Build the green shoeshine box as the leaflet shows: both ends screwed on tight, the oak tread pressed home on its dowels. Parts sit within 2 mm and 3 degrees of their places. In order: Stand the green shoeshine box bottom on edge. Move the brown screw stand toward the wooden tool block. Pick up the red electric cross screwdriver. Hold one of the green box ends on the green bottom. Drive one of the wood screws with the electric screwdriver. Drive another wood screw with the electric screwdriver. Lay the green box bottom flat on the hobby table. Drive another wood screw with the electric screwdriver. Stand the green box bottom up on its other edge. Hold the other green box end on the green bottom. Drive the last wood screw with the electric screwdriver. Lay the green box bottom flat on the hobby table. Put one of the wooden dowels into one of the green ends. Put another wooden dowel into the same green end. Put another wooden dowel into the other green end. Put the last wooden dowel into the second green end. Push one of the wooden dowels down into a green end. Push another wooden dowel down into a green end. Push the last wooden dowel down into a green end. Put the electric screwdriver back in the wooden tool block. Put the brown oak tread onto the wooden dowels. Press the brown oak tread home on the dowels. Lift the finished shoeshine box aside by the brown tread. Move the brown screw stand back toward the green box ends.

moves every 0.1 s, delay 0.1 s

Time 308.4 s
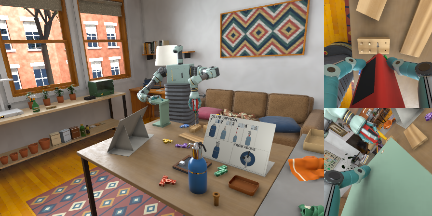C515 R492619745579512440482598495008t500478646i501505644m492504642e432619846 L564624690502600498487498401039t500524645i521481645m472494645e614555732

Rt499539476
Rt499539476
Rt499539476
Rt499539476 L499499498
Rt499539476 L498494498
Rt499539476 L496487499
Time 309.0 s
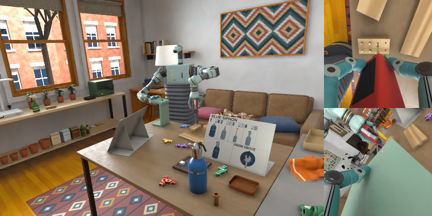C515 R492619745579512440482598495008t500478646i501505644m492504642e432619846 L564623690502600498487498401039t500524645i521481645m472494645e614555733

Rt499539476 L487476505
Rt499539476 L476467512
Rt499539476 L465459519
Rt499539476 L458456523
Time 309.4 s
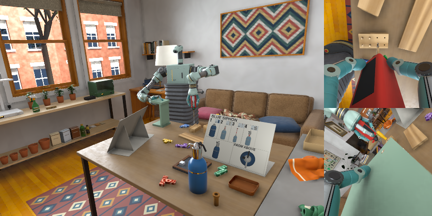C515 R492619744579512440482598495008t500478646i501505644m492504642e433619846 L558614693502600498487498401039t500524645i521481645m472494645e612550732

Rt499539476 L454455526
Rt499539476 L453455527
Rt499539476 L453455527
Rt499539476 L453455527
